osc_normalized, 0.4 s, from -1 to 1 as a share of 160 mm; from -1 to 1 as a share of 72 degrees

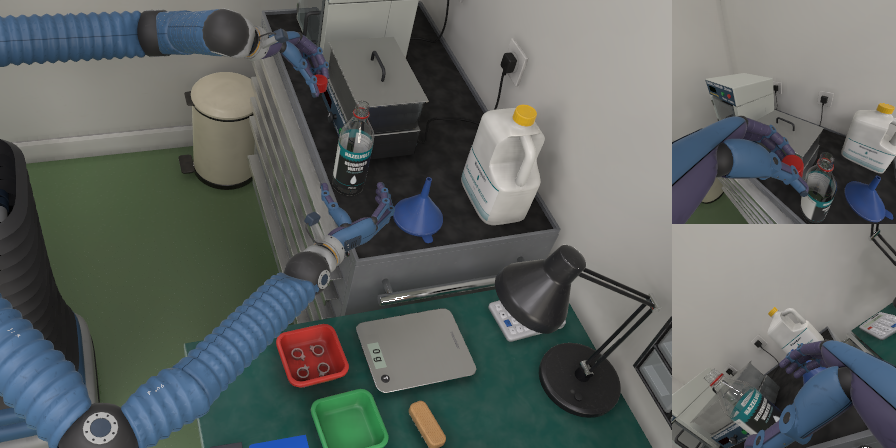R 876 -225 975, 23 97 0, 97 -23 0, 100, tips 15 -16 141, 23 99 143, 6 99 142, -10 100 137. L 833 -49 1118, 60 -36 -72, -55 -83 -5, 36, tips 15 -18 145, 23 -69 143, 6 -69 143, -10 -63 138. Camera 411 -1234 2100, 27 61 -74, 95 -28 12

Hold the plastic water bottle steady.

[0.027, 0.080, -0.027, 0.000, 0.000, 0.000, -0.73, 0.000, 0.000, 0.000, 0.000, 0.000, 0.000, 0.000, 0.000, 0.000, 0.000, 0.000, 0.000, 0.306, -0.204, 0.009, -0.013, 0.003, 0.012, 0.63, 0.000, 0.000, 0.000, 0.000, 0.000, 0.000, 0.000, 0.000, 0.000, 0.000, 0.000, 0.000]
